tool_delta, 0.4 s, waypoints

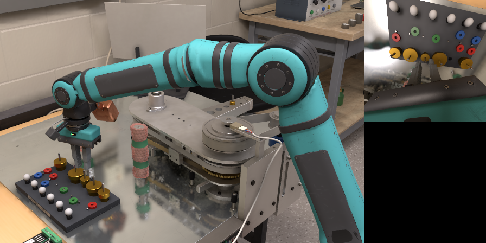R -281 637 1012, 0 100 0, -93 0 38, 20. Base. Camera 730, 0 45 90, 100 0 0

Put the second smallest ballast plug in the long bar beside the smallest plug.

R499500534 B500500500
